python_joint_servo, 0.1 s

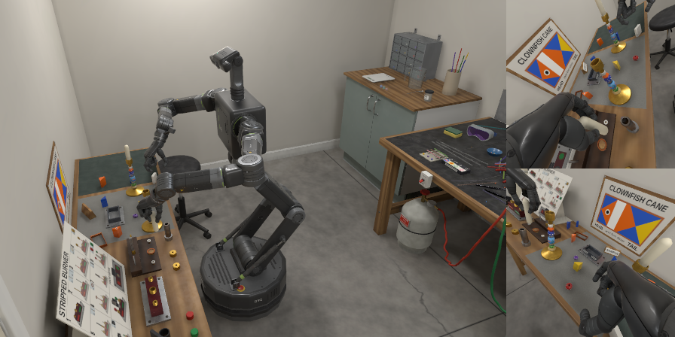R joints 73 39 -78 123 -129 65 -107, 404 -7 982, -11 32 -94, 94 34 0, 37, tips 15 11 113, 15 83 114, 6 43 74, -10 40 66, -22 39 60. L joints 103 74 -107 90 117 -55 -43, 476 385 994, 0 0 -100, -65 76 0, 13, tips 15 -34 124, 23 -62 125, 6 -62 125, -9 -40 58, -21 -39 53. Torso joints 325. Base. Camera 522 1670 1943, -29 -81 -51, -94 34 -1
right.servo_j([1.266, 0.681, -1.364, 2.149, -2.244, 1.136, -1.874])
right.gripper.move(0.037)
right.move_thumb(0.015, 0.011, 0.113)
right.move_index(0.015, 0.083, 0.114)
right.move_middle(0.006, 0.043, 0.074)
right.move_ring(-0.010, 0.040, 0.066)
right.move_little(-0.022, 0.039, 0.060)
left.servo_j([1.790, 1.290, -1.870, 1.570, 2.048, -0.953, -0.757])
left.gripper.move(0.013)
left.move_thumb(0.015, -0.034, 0.124)
left.move_index(0.023, -0.062, 0.125)
left.move_middle(0.006, -0.062, 0.125)
left.move_ring(-0.009, -0.040, 0.058)
left.move_little(-0.021, -0.039, 0.053)
torso.move(0.325)
base.move(0.000, 0.000, 0.000)

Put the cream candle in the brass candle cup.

right.servo_j([1.266, 0.680, -1.364, 2.150, -2.245, 1.137, -1.872])
right.move_thumb(0.014, 0.011, 0.112)
right.move_index(0.014, 0.083, 0.114)
right.move_little(-0.021, 0.039, 0.060)
left.servo_j([1.898, 1.212, -1.888, 1.569, 2.040, -0.999, -0.642])
left.gripper.move(0.000)
left.move_thumb(0.016, -0.048, 0.120)
left.move_index(0.023, -0.057, 0.123)
left.move_middle(0.006, -0.054, 0.123)
left.move_ring(-0.010, -0.041, 0.057)
left.move_little(-0.021, -0.040, 0.052)
